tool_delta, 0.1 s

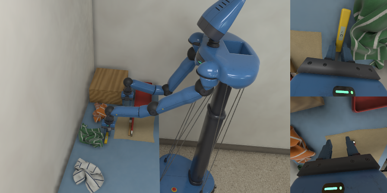R -37 1317 1668, 0 100 0, 100 0 -3, 45. L -164 1390 1400, -9 100 0, -100 -9 3, 22. Base. Camera 2245, 5 59 81, 100 -9 0

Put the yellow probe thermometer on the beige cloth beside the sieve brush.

R500500500 L500500499500500500493 B500500500
